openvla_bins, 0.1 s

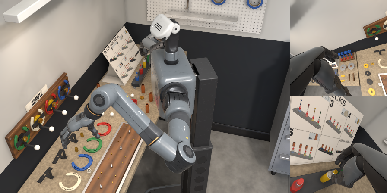R -8 -312 2497, 1 75 66, -49 -57 66, 27, tips 17 25 123, 25 68 124, 6 69 125, -13 40 66. L -239 155 1238, 3 78 63, 99 -11 9, 96, tips 17 13 122, 29 -106 123, 6 -107 125, -18 -107 121. Base. Camera 2318, -3 -78 -63

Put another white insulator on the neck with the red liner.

122 134 116 127 119 120 73 128 128 128 128 128 128 128 128 128 128 128 128 128 128 128 128 128 128 255 128 128 128 128 128 128 128 128 128 128 128 128 128 128 128
